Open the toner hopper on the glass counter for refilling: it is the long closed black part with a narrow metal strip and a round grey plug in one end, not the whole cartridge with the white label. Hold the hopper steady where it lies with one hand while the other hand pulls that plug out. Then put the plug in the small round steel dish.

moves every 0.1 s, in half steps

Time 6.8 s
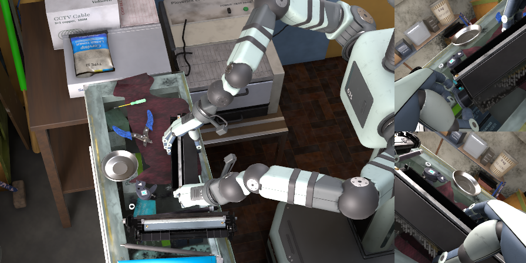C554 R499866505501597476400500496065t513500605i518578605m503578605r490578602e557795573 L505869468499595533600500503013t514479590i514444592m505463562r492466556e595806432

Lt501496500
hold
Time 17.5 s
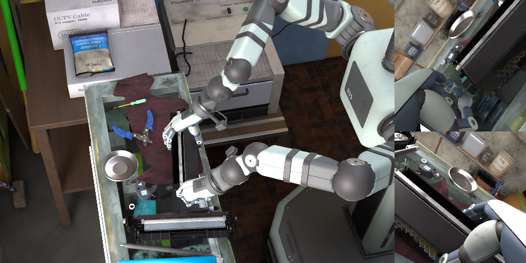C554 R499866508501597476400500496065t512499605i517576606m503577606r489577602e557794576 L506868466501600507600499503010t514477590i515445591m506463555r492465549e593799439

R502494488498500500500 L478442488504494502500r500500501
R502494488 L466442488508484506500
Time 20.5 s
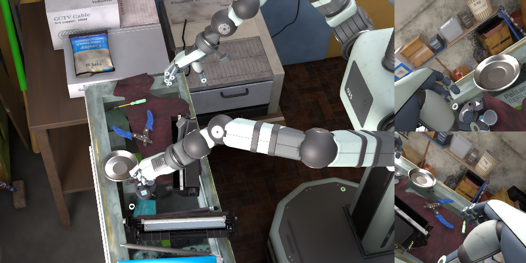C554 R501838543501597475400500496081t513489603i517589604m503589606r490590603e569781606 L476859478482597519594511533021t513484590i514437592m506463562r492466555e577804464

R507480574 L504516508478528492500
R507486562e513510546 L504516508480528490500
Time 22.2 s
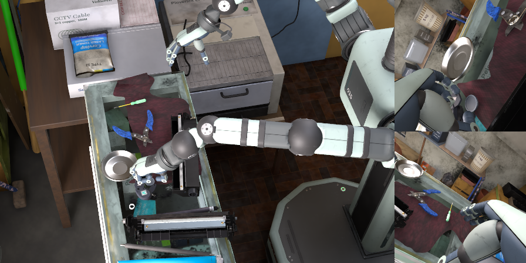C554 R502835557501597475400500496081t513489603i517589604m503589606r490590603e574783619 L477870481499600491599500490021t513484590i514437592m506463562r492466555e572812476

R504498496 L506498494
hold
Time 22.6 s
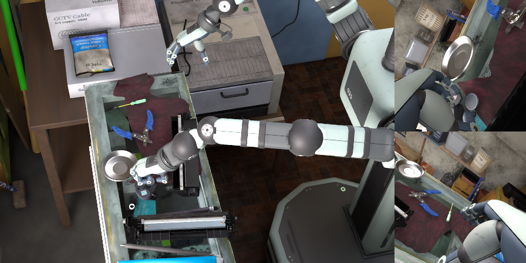C554 R502835556501597475400500496081t513489603i517589604m503589606r490590603e574782619 L477870481499600491599500490021t513484590i514437592m506463562r492466555e572811476

R502498498
L506500500
L506508502
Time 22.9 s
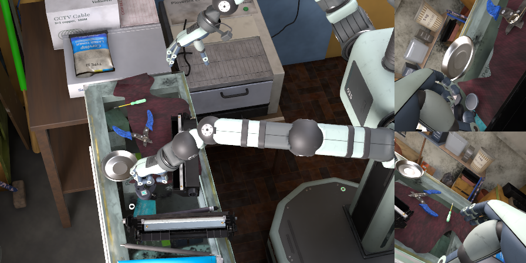C554 R502835556501597475400500496081t513489603i517589604m503589606r490590603e574782619 L477870481499600491599500490021t513484590i514437592m506463562r492466555e572811476

L506516502
L506518502
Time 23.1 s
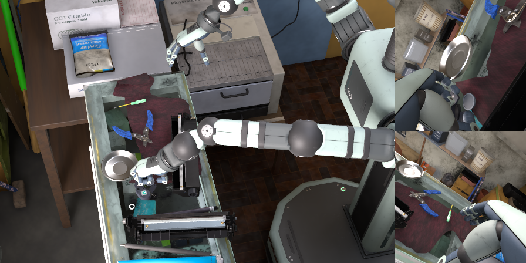C554 R502835556501597475400500496081t513489603i517589604m503589606r490590603e574782619 L477871481499600491599500490021t513484590i514437592m506463562r492466555e572812476

L504512500
hold
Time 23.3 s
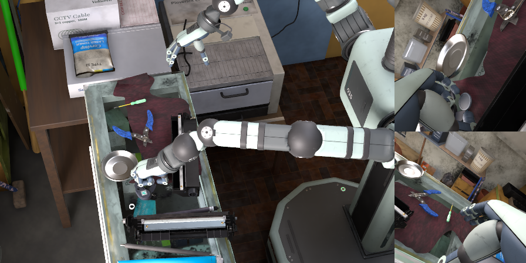C554 R502835556502597475400500496081t513489603i517589604m503589606r490590603e574782619 L477874481499600491599500490021t513484590i514437592m506463562r492466555e572812475

hold
hold
L506500498
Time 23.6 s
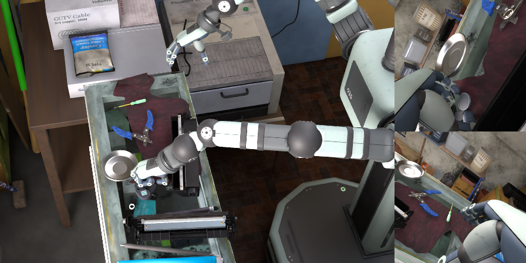C554 R502835556502597475400500496081t513489603i517589604m503589606r490590603e574782619 L477874481499600491599500490021t513484590i514437592m506463562r492466555e572812475

L506502498
L504502498
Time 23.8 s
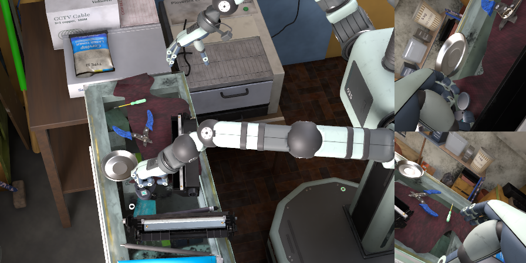C554 R502835556502597475400500496081t513489603i517589604m503589606r490590603e574782619 L477874481499600491599500490021t513484590i514437592m506463562r492466555e572812475

L504502500
L504502500t500497500i500503500
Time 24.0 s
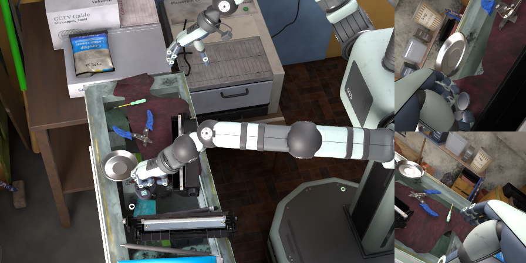C554 R502835556501597475400500496081t513489603i517589604m503589606r490590603e574782619 L477874481499600491599500490021t513484590i514438591m506463562r492466555e572813475

Lt501495500i501505500
hold
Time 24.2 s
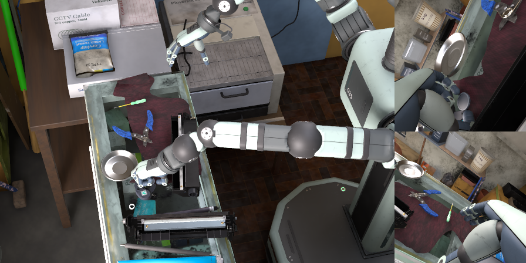C554 R502835556501597475400500496081t513489603i517589604m503589606r490590603e574782619 L477874481499600491599500490017t514482590i514440591m506463562r492466555e571813475

L506502498i501505500
Lt500498500i500504501
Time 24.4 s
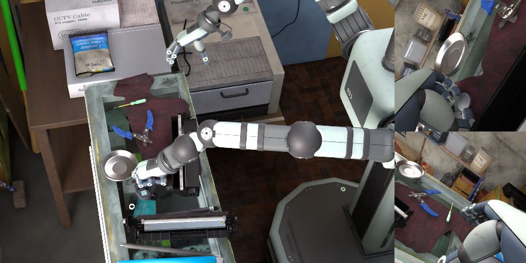C554 R502835556501597475400500496081t513489603i517589604m503589606r490590603e574782619 L477874481499600491599500490014t514480590i514442591m506463562r492466555e572813475

Li500504501
Li500500501
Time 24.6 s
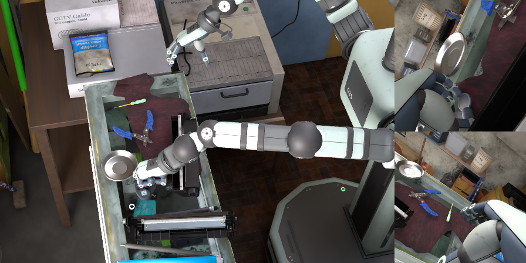C554 R502835556501597475400500496081t513489603i517589604m503589606r490590603e574782619 L477874481499600491599500490012t514479591i515445591m506463562r492466555e572813475

Lt500499499i500502499
Lt501496499i501504499m500500497r500500498
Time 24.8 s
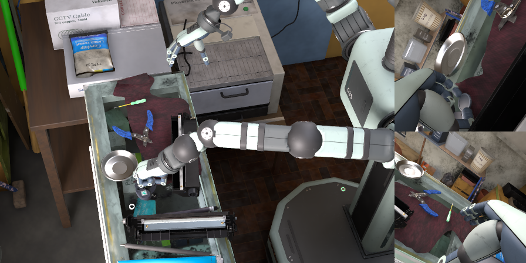C554 R502835557501597475400500496081t513489603i517589604m503589606r490590603e574782619 L477874481499600491599500490012t514479591i515445591m506463562r492466555e572813475

hold
L504502498t500496499r500500497
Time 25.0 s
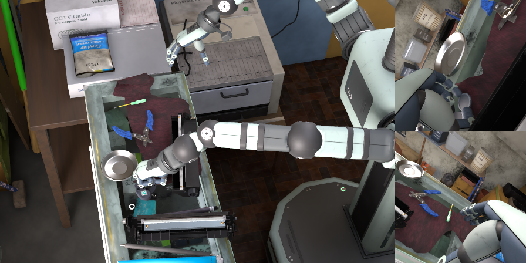C554 R502835556501597475400500496081t513489603i517589604m503589606r490590603e574782619 L477874481499600491599500490011t514478591i515446591m506463560r492466554e572813475

Li500505499m500500497
Lr500500498
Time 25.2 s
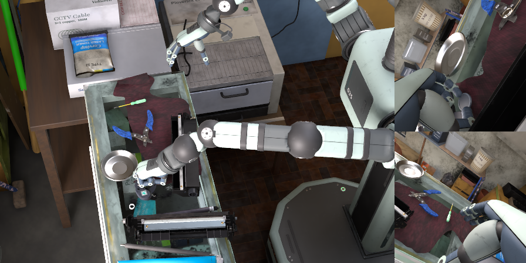C554 R502835556501597475400500496081t513489603i517589604m503589606r490590603e574782619 L477874481499600491599500490011t514478591i515446591m506463559r492466553e572813475

Lm500500497r500500498
hold
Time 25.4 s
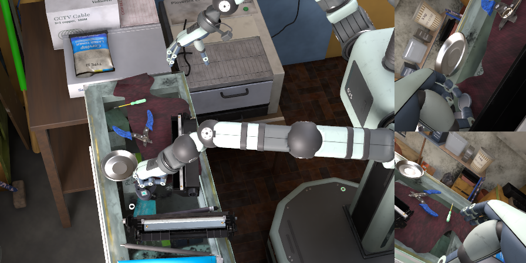C554 R502835556501597475400500496081t513489603i517589604m503589606r490590603e574782619 L477874481499600491599500490011t514478591i515446592m506463557r492466551e572813475

L504498498t501496498m500500497r500500498
L504496498
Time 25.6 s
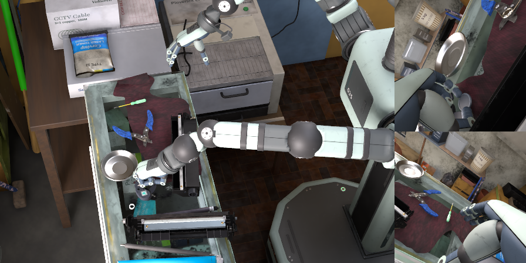C554 R502835556501597475400500496081t513489603i517589604m503589606r490590603e574782619 L477874481499600491599500490010t514478591i514446592m506463555r492466550e572813475

L504490500
L506484500r500499499
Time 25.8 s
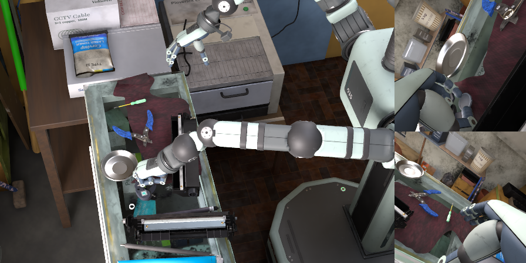C554 R502835556502597475400501496081t513489603i517589604m503589606r490590603e574782619 L477873481499600491599500490010t515477590i514445592m506463554r492466549e572812475

L506478500
L504476498
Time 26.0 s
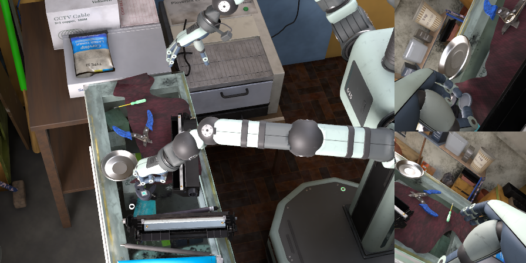C554 R502835556502597475400500496081t513489603i517589604m503589606r490590603e574782619 L477872481499600491599500490010t515477590i514445592m506463554r492465549e572811475

L504474498
L504472498
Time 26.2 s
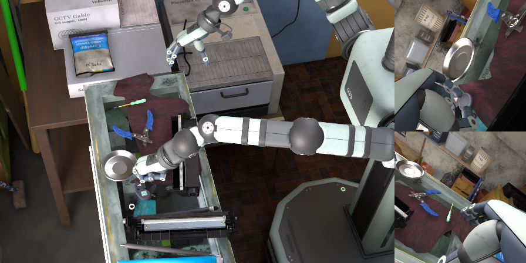C554 R502835556501597475400500496081t513489603i517589604m503589606r490590603e574782619 L477868481499600491599500490010t515477590i514445592m506463554r492465549e572810476

L504474498
L504476498
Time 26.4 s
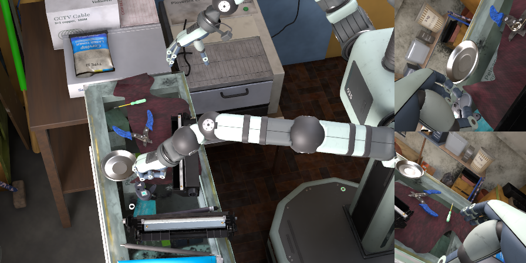C554 R502835556501597475400500496081t513489603i517589604m503589606r490590603e574782619 L477866481499600491599500490010t515477590i514445592m506463554r492465549e572809476

L504482498
hold
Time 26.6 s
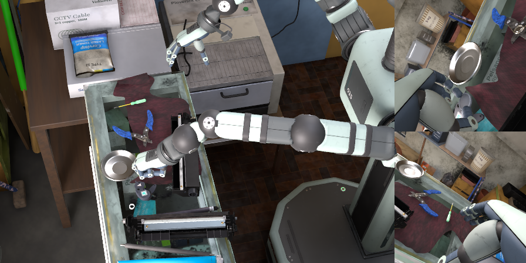C554 R502835556501597475400500496081t513489603i517589604m503589606r490590603e574782619 L477864481499600491599500490010t515477590i514445592m506463554r492465549e573808477

hold
hold
L506500500
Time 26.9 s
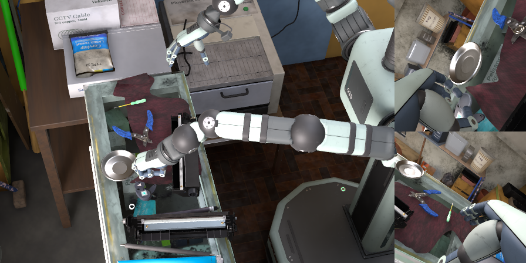C554 R502835556501597475400500496081t513489603i517589604m503589606r490590603e574782619 L477864481499600491599500490010t515477590i514445592m506463554r492465549e573808477

hold
L502496498504496502500
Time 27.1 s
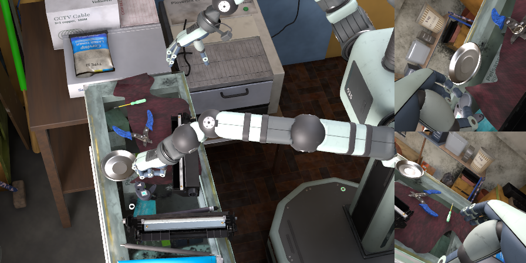C554 R502835556502597475400500496081t513489603i517589604m503589606r490590603e574782619 L477864481499600491599500490010t515477590i514445592m506463554r492465549e573808477

L498492498508490504500
L496492500510486506500
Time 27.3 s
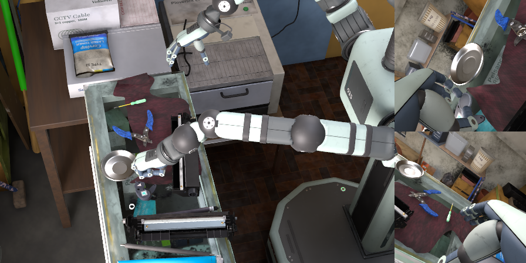C554 R502835556502597475400500496081t513489603i517589604m503589606r490590603e574782619 L476864481498600494600501493010t515477590i514445592m506463554r492465549e573808477

L494492502512482506500
L492494502516478508500
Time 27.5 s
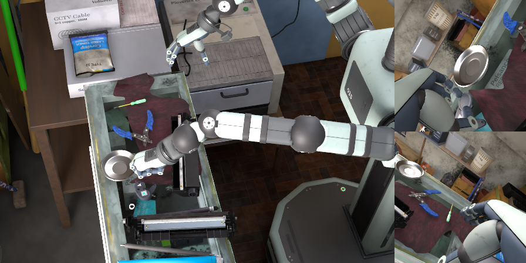C554 R502835556501597475400500496081t513489603i517589604m503589606r490590603e574782619 L476863482497600497600503497010t515477590i514445592m506463554r492465549e572809477

L490492502518474510500
L490494500518474510500
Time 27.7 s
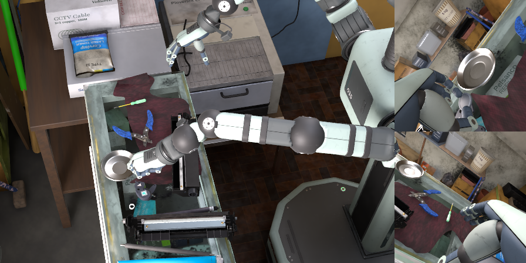C554 R502835556502597475400500496081t513489603i517589604m503589606r490590603e574782619 L474862482492600504599507509010t515477590i514445592m506463554r492465549e572809476

L490496502518474510500
L492496502518474508500
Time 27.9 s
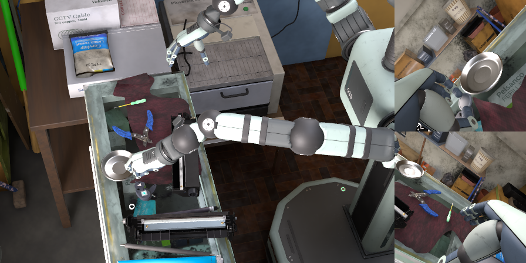C554 R502835556501597475400500496081t513489603i517589604m503589606r490590603e574782619 L472862483488599510598510519010t515477590i514445592m506463554r492465549e572810476

L492496502518474508500
L492498504518474510500
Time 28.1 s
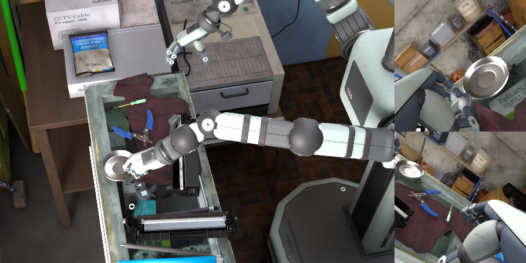C554 R502835556501597475400500496081t513489603i517589604m503589606r490590603e574782619 L470861483484598515595511529010t515477590i514445592m506463554r492465549e572811476

L494500502518474510500
L494500502518474510500
